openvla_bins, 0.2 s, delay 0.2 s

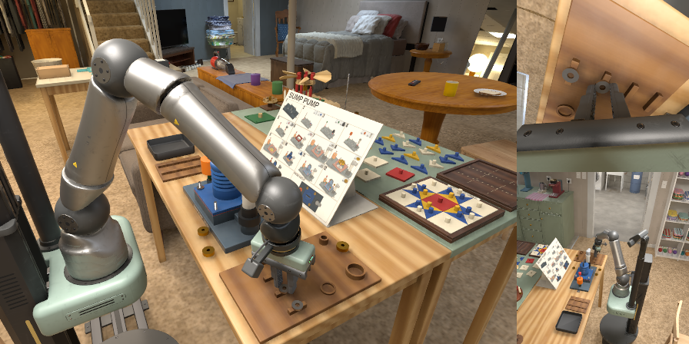R 54 226 657, 9 81 58, -85 -23 46, 20. Base. Camera 542, -1 -88 -47

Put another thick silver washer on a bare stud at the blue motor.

111 112 124 127 124 126 39 128 128 128
